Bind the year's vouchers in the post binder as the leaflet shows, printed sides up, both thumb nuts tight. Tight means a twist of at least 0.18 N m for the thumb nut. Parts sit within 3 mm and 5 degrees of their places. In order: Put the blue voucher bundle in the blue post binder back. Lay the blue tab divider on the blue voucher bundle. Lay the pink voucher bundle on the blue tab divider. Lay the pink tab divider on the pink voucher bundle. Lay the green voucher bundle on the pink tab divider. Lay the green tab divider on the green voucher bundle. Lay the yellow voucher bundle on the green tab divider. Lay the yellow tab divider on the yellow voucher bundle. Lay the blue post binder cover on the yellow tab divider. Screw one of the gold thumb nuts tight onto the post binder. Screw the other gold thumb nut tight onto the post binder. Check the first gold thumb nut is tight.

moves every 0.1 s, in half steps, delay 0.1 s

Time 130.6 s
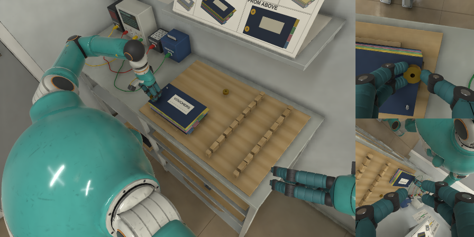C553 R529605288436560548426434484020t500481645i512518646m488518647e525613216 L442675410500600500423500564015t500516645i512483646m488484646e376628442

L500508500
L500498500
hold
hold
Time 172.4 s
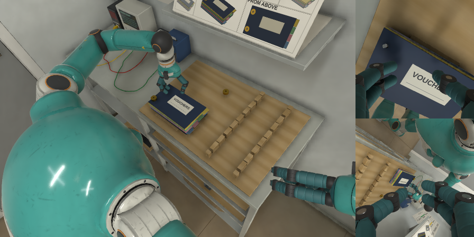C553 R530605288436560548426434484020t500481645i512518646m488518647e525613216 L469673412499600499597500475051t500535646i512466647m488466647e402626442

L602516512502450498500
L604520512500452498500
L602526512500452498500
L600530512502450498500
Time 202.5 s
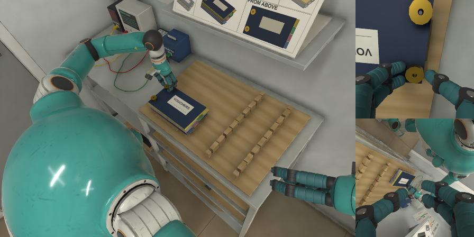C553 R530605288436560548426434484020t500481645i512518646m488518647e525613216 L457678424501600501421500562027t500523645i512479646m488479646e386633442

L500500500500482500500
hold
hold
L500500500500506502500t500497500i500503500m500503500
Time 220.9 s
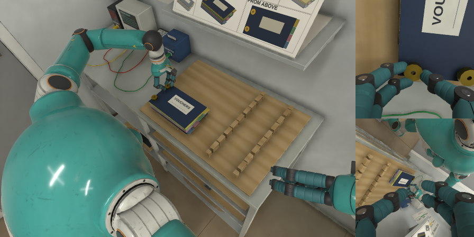C553 R529605289436560548426434484020t500481645i512518646m488518647e525613216 L457678424500600501429501430012t500515644i512481646m488491645e385623444

L504500491498554500500
L504500491498554500500
L504500491498554500500
L503500491500554500500
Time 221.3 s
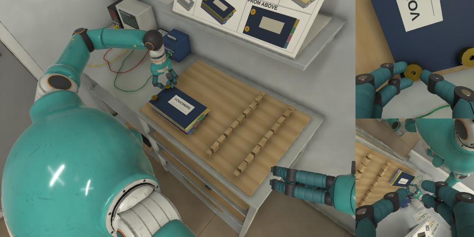C553 R529605288436560548426434484020t500481645i512518646m488518647e525613216 L457678425500600501408500461012t500516644i512481646m488491645e385622444

L503500491500556500500i500526489m500508497
L503500493500552500500
L502500489498542500500t500478489i500529488m500504499
L502500489498528502500m500508496
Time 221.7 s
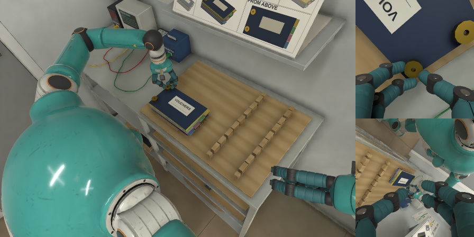C553 R529605288436560548426434484020t500481645i512518646m488518647e525613216 L457678425501600501400501496007t500513643i512480647m488498642e385622444

L501500494498522502500
L501500492498520500500
L499500492500518500500t500481491i500530487e502492502
L499500492500518500500
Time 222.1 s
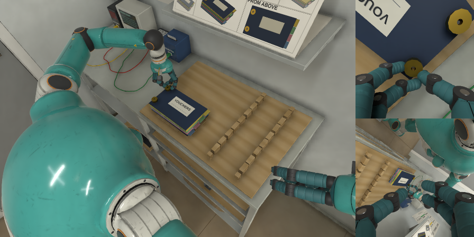C553 R530605289436560548426434484020t500481645i512518646m488518647e525613216 L458678424500600500401500510004t500513643i512479647m488503640e385622444

L499500492498514502500
hold
hold
L500500500500500500500
hold
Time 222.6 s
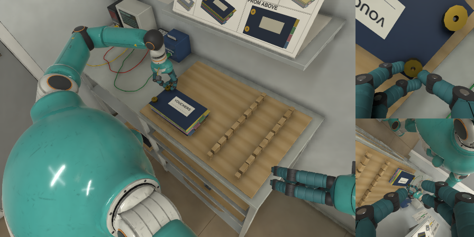C553 R530605288436560548426434484020t500481645i512518646m488518647e525613216 L458678424500600500401500516005t500513644i512479647m488503640e386621444

hold
hold
L500500500500500500500
hold
Lt500482491i500531485
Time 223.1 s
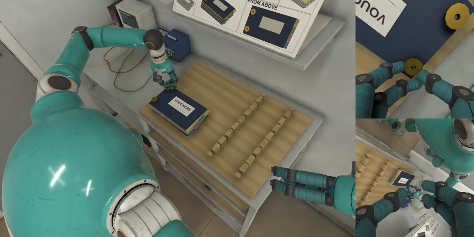C553 R530605288436560548426434484020t500481645i512518646m488518647e525613216 L458678425501600501401500515003t500512643i512480647m488503640e385621444

hold
Lt500483492i500529487m500502499
Lt500492497i500515496m500501500
Lt500501500i500500501m500499500
Lt500502500i500498500m500498500
Lt500502499i500497499m500497500
Lt500503499i500497499m500496500
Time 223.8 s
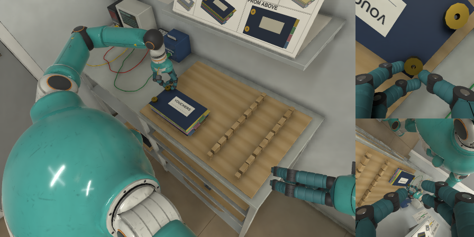C553 R529605288436560548426434484020t500481645i512518646m488518647e525613216 L458678425501600501401500515007t500514644i512478648m488502640e385621444

Lt500510501i500493500m500483504
Lt500515502i500490500m500477506
Lt500511502i500494500m500478506
Lt500506501m500485503
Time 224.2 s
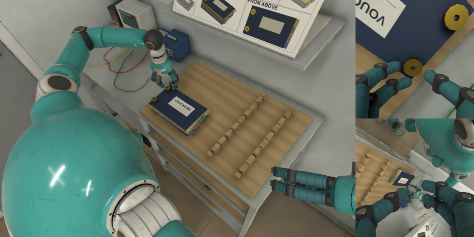C553 R529605288436560548426434484020t500481645i512518646m488518647e525613216 L458678425500600500401500516031t500525645i512470647m488484644e385621444

Lt500502500m500492501
L499500496i500501500m500495501
L498500490498496500500i500503500
L498502488498484500500
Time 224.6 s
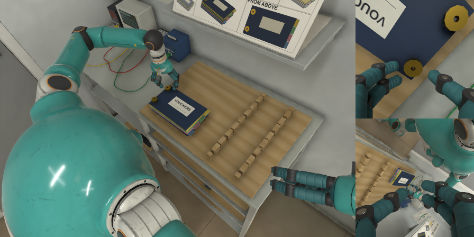C553 R529605288436560548426434484020t500481645i512518646m488518647e525613216 L458678424500600500401500515040t500529645i512469647m488473647e385621444

L500502488498468500500m500499500
L500502488500442500500
L500502488500414502500
L499502494500396502500
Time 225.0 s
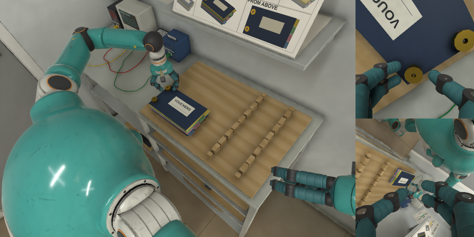C553 R529605288436560548426434484020t500481645i512518646m488518647e525613216 L458678421500600500402500482039t500529645i512472647m488472647e386622444

L500502498498390500500
L500502500498388500500i500499500
L500502500500386500500
L500502500500394500500
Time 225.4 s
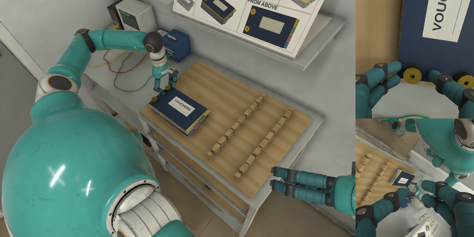C553 R529605288436560548426434484020t500481645i512518646m488518647e525613216 L458678421500600500446500416040t500529645i512472647m488470647e386623444

L500500498500410500500m500503499
L500500500500440500500m500501500
L498502500500472500500
Li500501500
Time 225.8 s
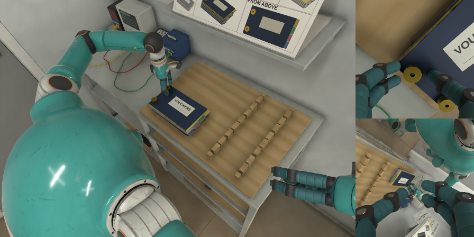C553 R530605288436560548426434484020t500481645i512518646m488518647e525613216 L458678421500600500499500400040t500528645i512472647m488472647e387625444

L500500500
Li500501500m500501500
L502500502t500496500i500505500m500505500
L503498504
L503498504t500496500i500505500m500505500
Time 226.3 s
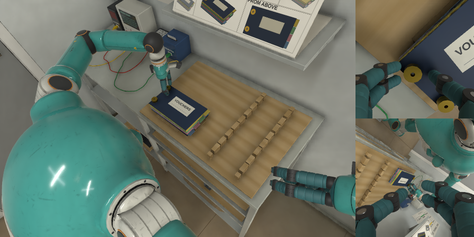C553 R529605288436560548426434484020t500481645i512518646m488518647e525613216 L458678421500600500500500400038t500528645i512473647m488473647e386625444

Lt500496500i500505500m500505500
L500500502498500500500t500496500i500505500m500505500
Lt500496500i500505500m500505500
L500500500500500500500t500496500i500505500m500505500
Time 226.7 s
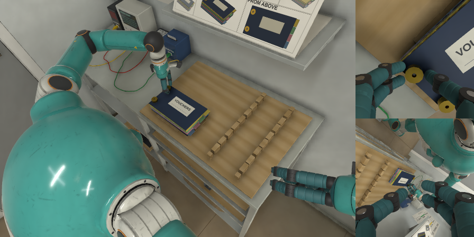C553 R529605288436560548426434484020t500481645i512518646m488518647e525613216 L458678421500600500500500400026t500523645i512479647m488479647e387625444

Lt500496500i500505500m500505500
Lt500501500i500505500m500506500
Lt500499500i500501500m500501500
Lt500487495i500509496m500510496
Lt500474488i500517492m500519491
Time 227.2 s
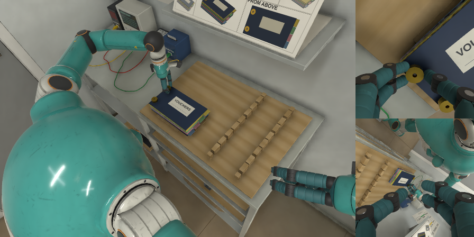C553 R529605288436560548426434484020t500481645i512518646m488518647e525613216 L458678422500600500500500400019t500520645i512485647m488484647e387625444

Lt500468483i500523489m500525488
hold
Li500523489
L500498500500508500500
L500498500500520500500
L500498500500520500500
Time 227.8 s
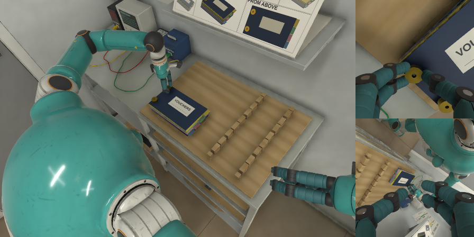C553 R530605288436560548426434484020t500481645i512518646m488518647e525613216 L458678421500600500499500400015t500518644i512485646m488485646e387625444

hold
hold
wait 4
Lt500478490i500517493m500517493
Lt500493498i500505499m500505499
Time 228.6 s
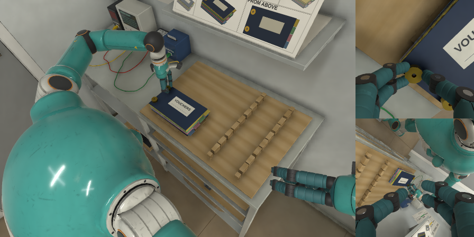C553 R529605288436560548426434484020t500481645i512518646m488518647e525613216 L458678421500600500491500400016t500518645i512485646m488485646e387625444

Lt500501500i500499500m500499500
L500498500t500502500i500498500m500498500
Lt500503499i500497499m500497499
L500500500500502500500t500504499i500495499m500495499
Lt500511500i500489500m500487500
Lt500509501m500489500
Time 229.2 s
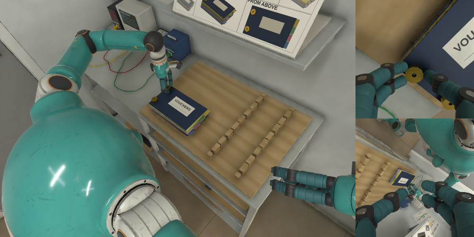C553 R530605288436560548426434484020t500481645i512518646m488518647e525613216 L458678421500600500490500401024t500522645i512481646m488481646e387624444

Lt500505501m500493500
hold
Li500498500
L500498500
L498492500
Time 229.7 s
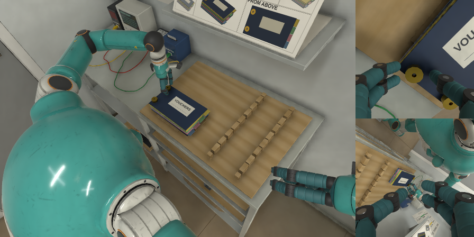C553 R529605288436560548426434484020t500481645i512518646m488518647e525613216 L458678421500600500489500401042t500530645i512471646m488471646e387624444

L498474498
L490462490502496500500t500501500
L467466465502480500500
L445482445500460500500e465478500
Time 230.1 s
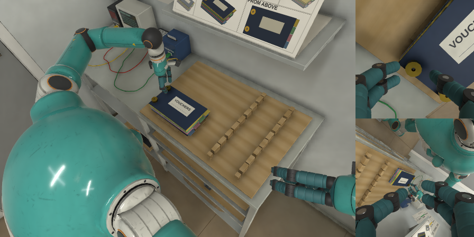C553 R530605288436560548426434484020t500481645i512518646m488518647e525613216 L457673421500600500491500400042t500530645i512471646m488471646e386622444

L438506438498436500500
L445524445498424500500
L468534467498432500500
L490532490498452500500
